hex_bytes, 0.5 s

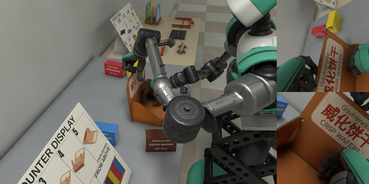R 47 655 915, -36 93 4, -92 -37 16, 31, tips 17 23 124, 21 69 125, 4 69 126, -13 69 122, -27 71 109. L -15 505 864, -10 99 -13, 39 -8 -92, 30, tips 16 -16 107, 16 -80 108, 6 -44 74, -10 -41 66, -21 -39 60. Base. Camera 683, 0 55 83, 100 1 0

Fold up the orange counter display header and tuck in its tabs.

8008008008008008008917DE83E8098008008008008008008008008008008008007BD7DB7DF800800800D9280080080080581A7F7800800800800800800800800800800800800
